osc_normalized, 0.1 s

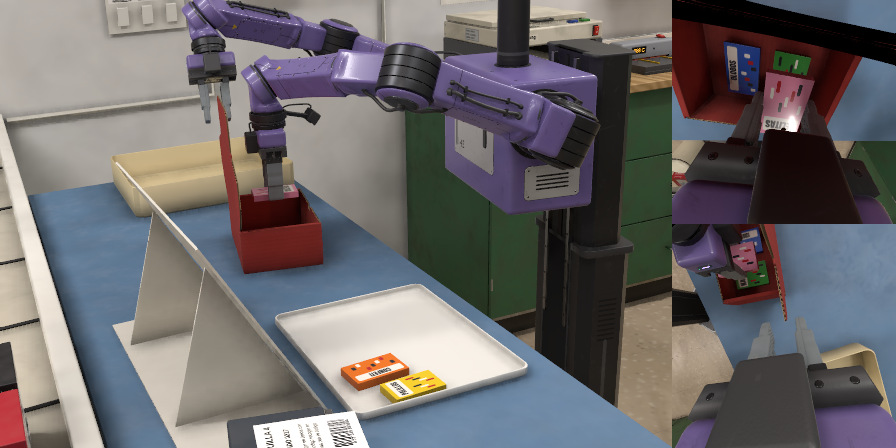R 602 -184 1110, 0 43 -90, 100 -2 -1, 29. L 521 -38 988, 0 1 -100, -3 -100 -1, 48. Base. Camera 749 1532 1481, -20 -92 -34, -97 23 -5

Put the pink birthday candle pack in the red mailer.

[0.000, 0.000, 0.000, 0.000, 0.000, 0.000, 0.38, -0.001, -0.003, -0.132, 0.000, 0.000, 0.000, 0.18, 0.000, 0.000, 0.000]
